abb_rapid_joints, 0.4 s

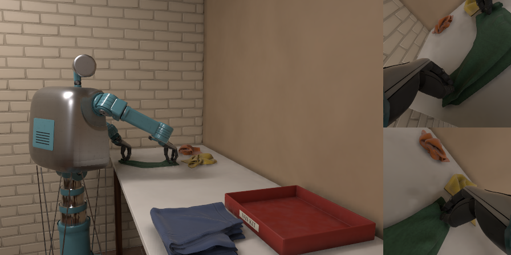R joints 57 44 -71 100 25 -76 81, 537 -254 24, -1 0 -100, 93 -38 -1, 2, tips 15 38 123, 22 54 126, 4 56 125. L joints 77 15 -108 112 27 -86 107, 406 7 24, 0 0 -100, -100 3 0, 1, tips 16 -40 123, 22 -55 125, 4 -56 125. Torso joints 325. Base. Camera -1028 -1483 520, 82 56 -14, 56 -83 1
T_ROB_R: MoveAbsJ [56.5,44.1,-71.1,99.6,24.7,-76.5,80.5], vmax, fine, tool0;
T_ROB_R: g_MoveTo 2.3;
T_ROB_R: Set_thumb [15.3,38.0,123.3];
T_ROB_R: Set_index [21.6,54.3,125.8];
T_ROB_R: Set_middle [4.2,56.2,124.6];
T_ROB_L: MoveAbsJ [76.7,15.1,-108.0,111.9,26.9,-86.1,106.5], vmax, fine, tool0;
T_ROB_L: g_MoveTo 0.5;
T_ROB_L: Set_thumb [15.8,-40.0,123.4];
T_ROB_L: Set_index [21.7,-55.4,125.4];
T_ROB_L: Set_middle [4.1,-55.7,125.2];
Set_torso [324.6];
Set_base [0.0,0.0,0.0];

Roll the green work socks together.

T_ROB_R: MoveAbsJ [56.2,44.1,-71.2,99.5,24.0,-76.0,80.6], vmax, fine, tool0;
T_ROB_R: g_MoveTo 43.6;
T_ROB_R: Set_thumb [15.5,17.6,124.1];
T_ROB_R: Set_index [20.6,75.3,124.8];
T_ROB_R: Set_middle [4.2,75.6,125.4];
T_ROB_L: MoveAbsJ [76.4,15.1,-108.1,111.5,26.6,-85.8,106.5], vmax, fine, tool0;
T_ROB_L: g_MoveTo 46.2;
T_ROB_L: Set_thumb [15.4,-15.8,124.3];
T_ROB_L: Set_index [21.5,-78.0,125.8];
T_ROB_L: Set_middle [4.0,-77.5,125.7];
Set_base [0.1,0.0,0.0];
